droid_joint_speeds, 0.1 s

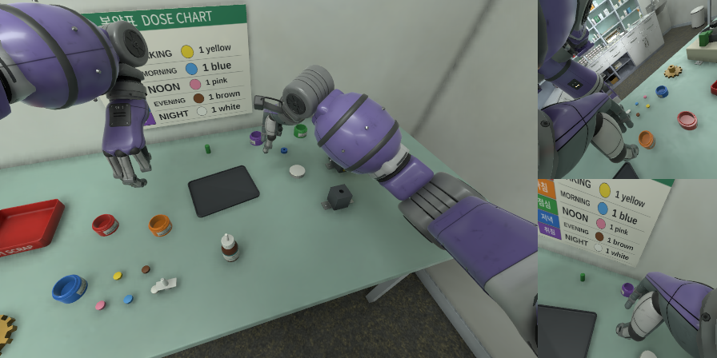R joints 72 31 -37 95 36 -79 49, 616 -143 952, 3 26 -97, 99 -14 0, 17, tips 15 24 125, 16 70 126, 6 44 74, -10 40 66. L joints 123 10 -115 43 125 -115 -159, 535 141 1000, 0 0 -100, 99 -17 0, 30, tips 15 -24 124, 24 -69 126, 6 -69 125, -10 -40 66. Torso joints 439. Base. Head -16 47. Camera 160 -22 1321, 65 -19 -73, -28 -96 0

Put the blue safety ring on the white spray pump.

[0.28, -0.03, -0.13, -0.74, 0.05, 0.26, -0.74, 0.82, 0.000, 0.000, 0.000, 0.000, 0.000, 0.000, 0.000, 0.000, 0.000, 0.000, 0.000, 0.000, 0.00, 0.00, 0.00, 0.01, 0.00, 0.00, 0.01, 0.68, 0.000, 0.000, 0.000, 0.000, 0.000, 0.000, 0.000, 0.000, 0.000, 0.000, 0.000, 0.000, 0.000, 0.000, 0.000, 0.00, 0.00, 0.00]
